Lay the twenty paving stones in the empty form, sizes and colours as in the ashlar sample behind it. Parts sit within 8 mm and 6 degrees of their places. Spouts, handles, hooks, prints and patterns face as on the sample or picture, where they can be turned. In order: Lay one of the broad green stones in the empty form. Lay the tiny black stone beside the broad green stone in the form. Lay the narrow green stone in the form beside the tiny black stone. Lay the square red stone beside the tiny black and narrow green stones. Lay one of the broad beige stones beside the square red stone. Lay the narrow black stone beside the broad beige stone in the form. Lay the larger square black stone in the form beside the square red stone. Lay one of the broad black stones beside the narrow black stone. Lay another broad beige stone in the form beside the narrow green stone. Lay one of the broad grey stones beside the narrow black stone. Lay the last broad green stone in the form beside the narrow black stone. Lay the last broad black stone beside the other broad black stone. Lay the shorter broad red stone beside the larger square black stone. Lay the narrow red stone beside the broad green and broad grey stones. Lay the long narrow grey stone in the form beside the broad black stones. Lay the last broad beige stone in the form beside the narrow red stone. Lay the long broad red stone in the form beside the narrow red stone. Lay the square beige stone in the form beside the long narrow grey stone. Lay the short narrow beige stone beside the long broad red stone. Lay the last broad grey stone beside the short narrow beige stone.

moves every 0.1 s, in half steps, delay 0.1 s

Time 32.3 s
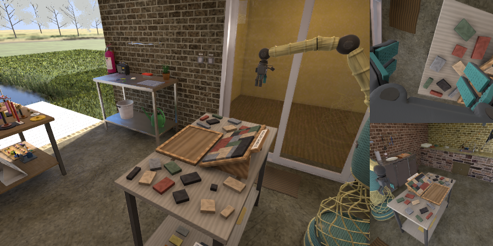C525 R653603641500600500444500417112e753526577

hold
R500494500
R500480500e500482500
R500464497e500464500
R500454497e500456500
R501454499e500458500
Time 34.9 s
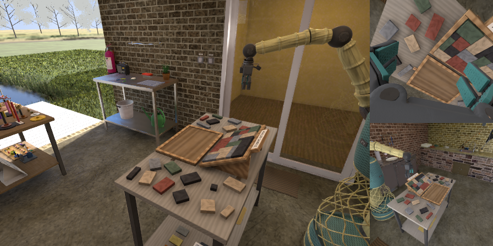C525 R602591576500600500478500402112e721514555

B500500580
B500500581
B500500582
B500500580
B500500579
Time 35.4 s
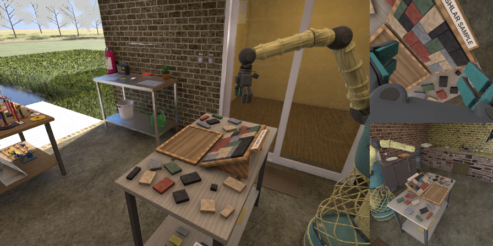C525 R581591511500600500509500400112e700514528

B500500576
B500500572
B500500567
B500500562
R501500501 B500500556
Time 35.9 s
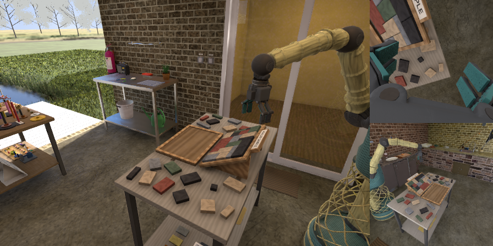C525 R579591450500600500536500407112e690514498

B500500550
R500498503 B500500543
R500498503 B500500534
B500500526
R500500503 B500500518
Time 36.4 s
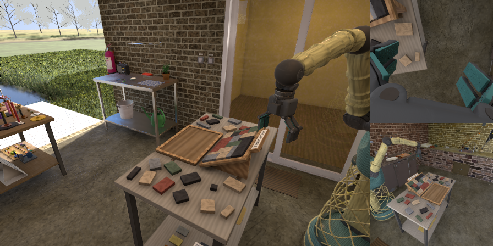C525 R587591415500600500551500414112e687514479

R499500504 B500500509
B502500502
B506500499
B512500499
B518500500
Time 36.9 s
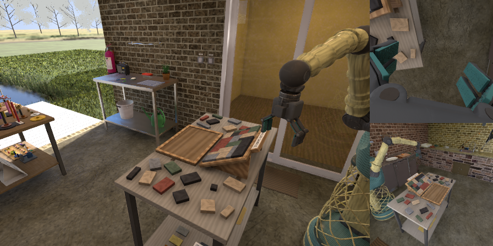C525 R586590410500600500553500415112e686514475

B524500500
B530500499
B535500499
B541500500
B546500500
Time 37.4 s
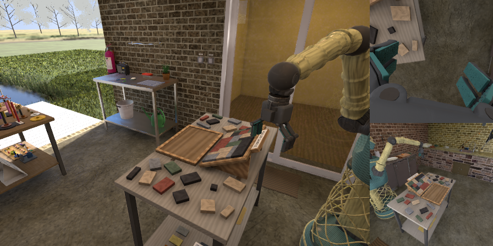C525 R573590401500600500553500415112e674514467

B550500499
B554500499
B558500500
B561500500
B563500499
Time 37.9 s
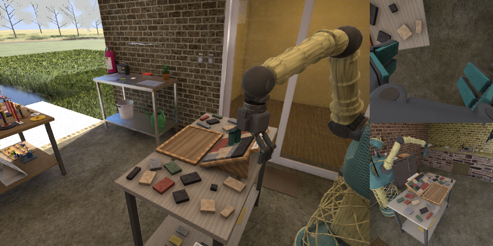C525 R548590386500600500553500415112e650514452

B566500499
B567500500
B568500500
B569500499
B569500499
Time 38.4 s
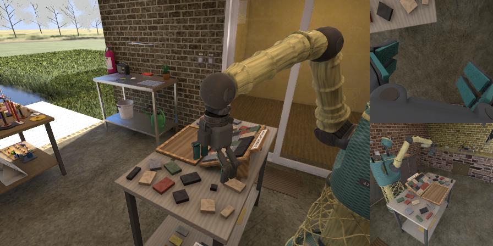C525 R517591367500600500552500415112e619514434

B567500500
B567500500
R503498500 B565500500
B562500499
B559500499
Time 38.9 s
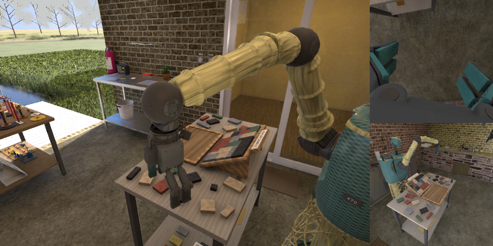C525 R485591348500600500552500415112e588514414

B556500500
B552500500
B548500500
B543500500
B538500499
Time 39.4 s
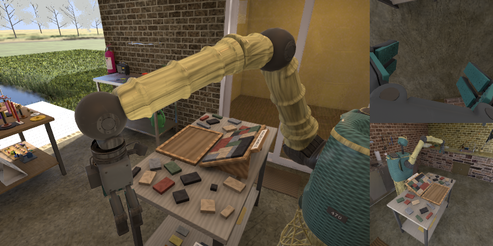C525 R460591333500600500552500415112e562514399

B533500499
B527500500
B521500500
B516500500
B510500500
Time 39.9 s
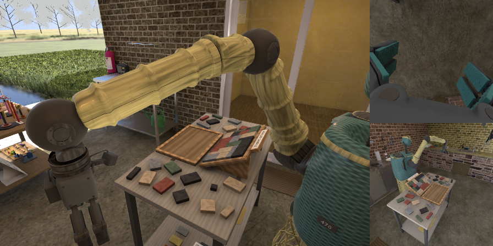C525 R447591325500600500552500415112e548514390

hold
B500500495
B499500486
B500500476
R499500504 B500500467
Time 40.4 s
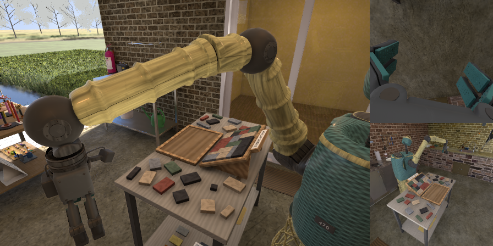C525 R444590330500600500550500413112e546514391

R499500504 B500500458
B500500450
B500500442
R500500503 B500500436
B500500431
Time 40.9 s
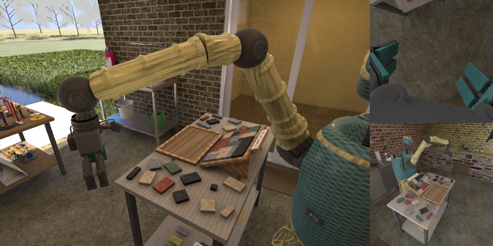C525 R437591371500600500533500406112e548513410

B500500427
B500500423
B500500421
B500500420
B500500420
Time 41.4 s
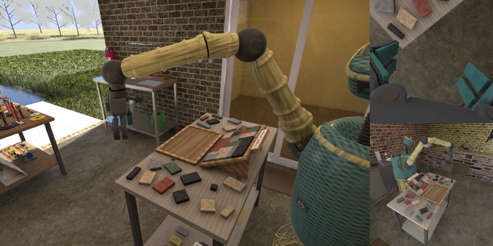C525 R442591435500600500504500400112e558513440

B500500422
B500500424
B500500428
B500500432
B500500438
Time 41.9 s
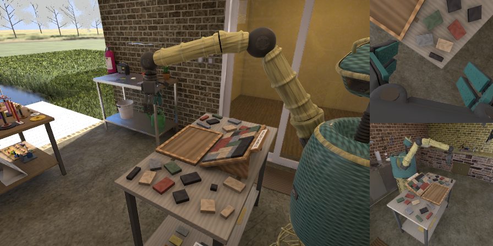C525 R464591495500600500476500403112e578513466

B500500445
B500500452
B500500460
R497500497 B500500468
B500500478
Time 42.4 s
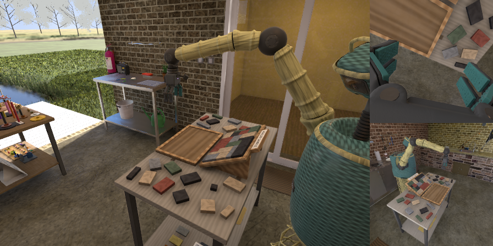C525 R488591529500600500458500409112e595513480

R498500496 B500500488
R497500495
hold
hold
hold
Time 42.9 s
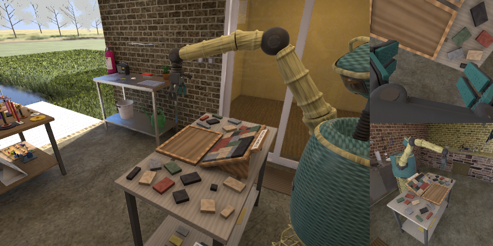C525 R492591534500600500455500411112e599514483

R501502496500502500500
R498508490500504500467
R496516480500508500500
R494524473500510500500
R492532466500512500500
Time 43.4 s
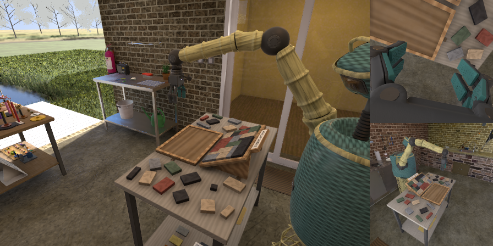C525 R491594531500600500451500413082e598513481

R492538464500512500500
R492548461500510500500
R494556462500510500500
R494566462500512500500
R492574461500512500500
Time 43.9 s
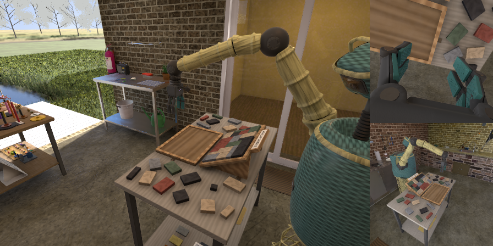C525 R489607521500600500442500418079e595514475

R492582461500512500500
R491588462500512500500
R492594464500510500500
R494596462500510500500
R494594462499512501500
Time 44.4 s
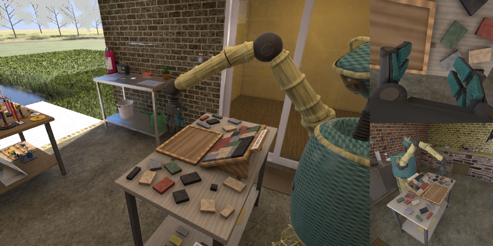C525 R487631510501600500434500425079e586518469

R492590461499512501500
R492584461500512500500
R494578462501510501500
R494568462501510501500
R494558462500512500500
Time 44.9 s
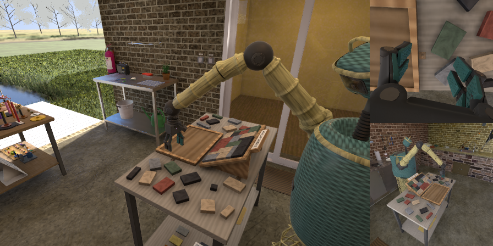C525 R485655500500600500426500433079e576526464

R492550464500512500500
R492544464500512500500e481518491
R494534465500510500500e489512503
R494524471499510501500e492508500
R497516479499508501500e493508493
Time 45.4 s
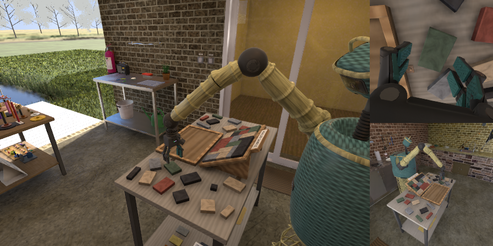C525 R483667490500600500419500442079e570532460

R498510487500506500500e494506492
R500504494e498502496
hold
R500500500
hold
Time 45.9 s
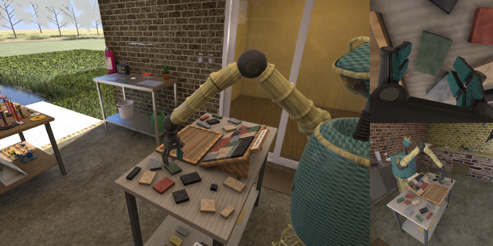C525 R483669488500600500417500445079e569533458

hold
R499506501
R497516503
R496524504
R497530503
R499532501
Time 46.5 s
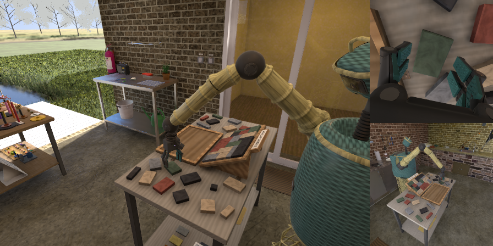C525 R482672488500600500417500445079e567535459

R500534500
R500526500
R500516500
R501506499
hold
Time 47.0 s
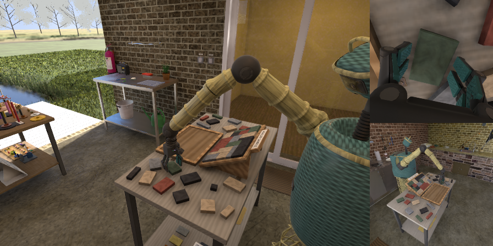C525 R482680489500600500417500445079e564539460

hold
R500500500501500501476
hold
R500500500500500500500
hold
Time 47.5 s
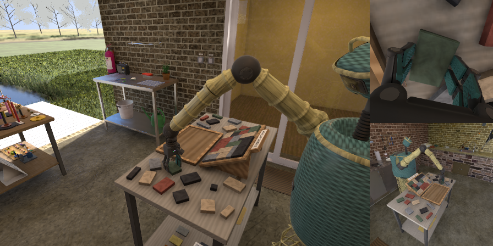C525 R482680488500600500417500445065e564539460

hold
hold
R500482500
R500462500
R506440505500494500500
R514428515500486500500
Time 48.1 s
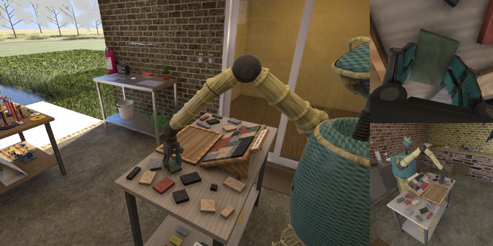C525 R482676489500600500417500445065e566537460

R524444530500476500500
R535470542500466500500
R541490553500462500500
R547494558500464500500
R550496561500464500500
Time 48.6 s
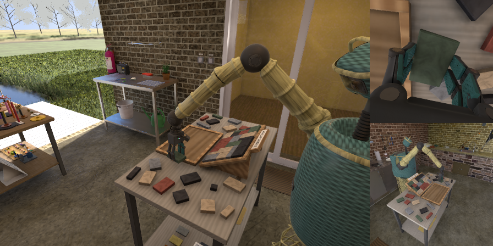C525 R489665498499600500433500426065e575528469

R552496562500462500500
R552498562500462497500
R550498561500464500500
R550498561500464500500
R552496562500464500500
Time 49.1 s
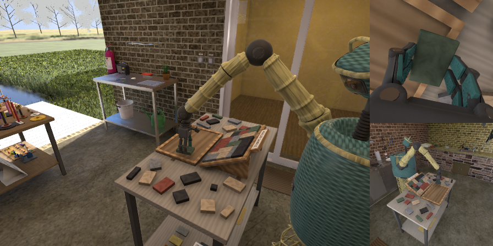C525 R503665515499600500463500407065e586525488

R552496562500464500500
R550498561501462499500
R547498561501462499500
R549496560500464500500
R550496561500464500500
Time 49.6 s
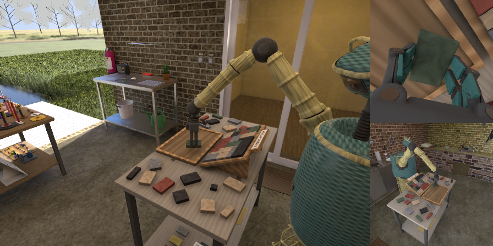C525 R516665533500600500499500400065e599525506

R552496562500462500500
R550498561500462500500
R549498560500464500500
R549496560501464501500
R550496561503464500500e564516554
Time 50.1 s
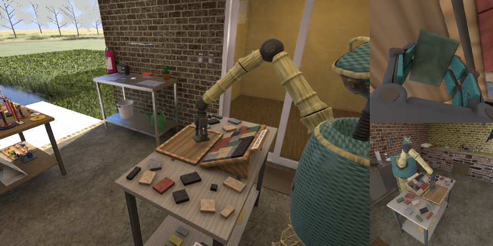C525 R530665550500600499534499406065e615527523

R550498561501464499500e564520554
R550500561500462500500e562522550
R550504561500462500500e561524546
R549506560500464500500e558528543
R544510553500464500500e552530541
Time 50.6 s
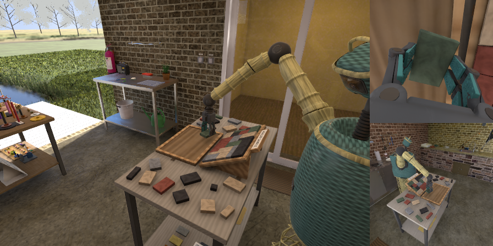C525 R544666567500600500565500424065e633533537

R538512545501466499500e545528537
R527508532503472500500e533522526
R517504520500482500500e521514516
R507500507500492500500e509506505
hold
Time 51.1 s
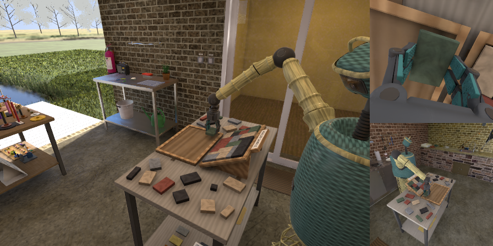C525 R553669579500600499584500445065e644540546

R500496497
hold
hold
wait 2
R500496497
hold
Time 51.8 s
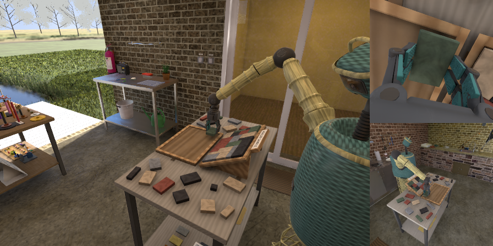C525 R553669579500600500584500446065e644540546

hold
R500504497
R501510496
R500516497
R500516497
R501516499
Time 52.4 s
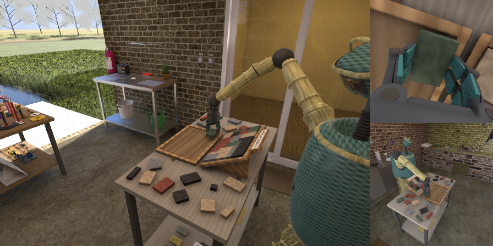C525 R553673578500600500584500446065e643541547

R504516498
R508514500
R511508499
R508502500
R504500498500498500510
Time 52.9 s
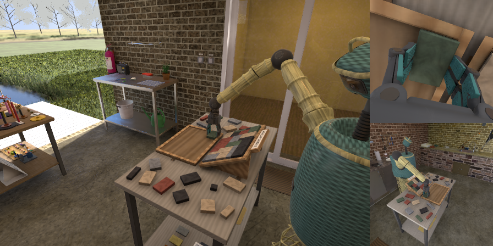C525 R555677579500600500584500446065e642542548

R501500499500500500509
R503500500
hold
hold
R498498496
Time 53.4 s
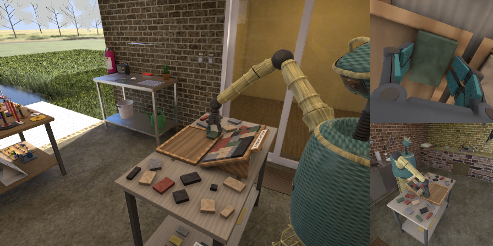C525 R555677579499600500584500446074e643542548

hold
hold
hold
R500488500
R499476499501500499472
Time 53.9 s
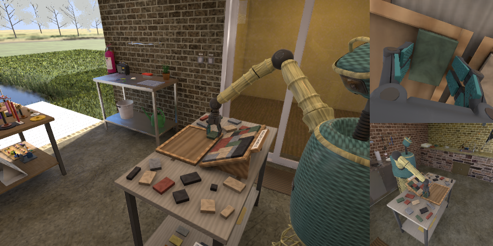C525 R555677579500600500584500446074e643542548

R492464491501504499500
R482458478500510500500
R468468461500516500500
R453484445500522500500
R442494430499524499500e441480466
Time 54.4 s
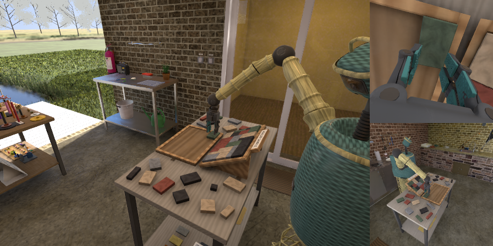C525 R550668573500600500579500438046e641537543

R438498423500526500500e434482463
R437498417500526500500
R437498412500524500500
R438500410500524500500
R440500409499526501500
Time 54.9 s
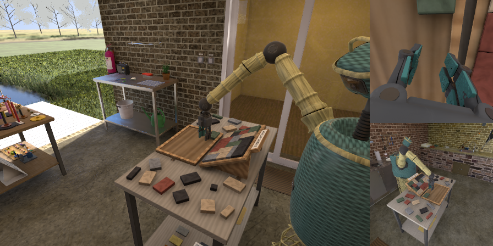C525 R533668550500600500562500421046e622531531

R445500408499526501500
R448498408499524501500
R454498405500524500500
R458498403500524500500
R463498400500524500500
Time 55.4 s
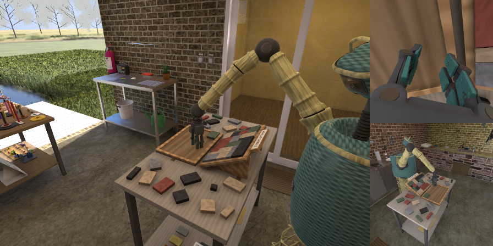C525 R519668525500600500541500409046e604526512

R470498398499526501500
R477500399499526501500
R484500397500524500500
R494500396500524500500e476482428
R503498395499524501500e485482427
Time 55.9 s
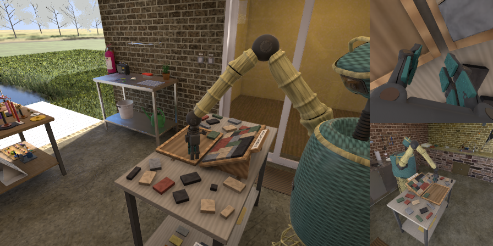C525 R513668496500600501518501402046e593521490

R514498397497524500500e490480421
R522498397499524499500e497478419
R533500400500526500500
R544502405500526500500
R553504411497524500500
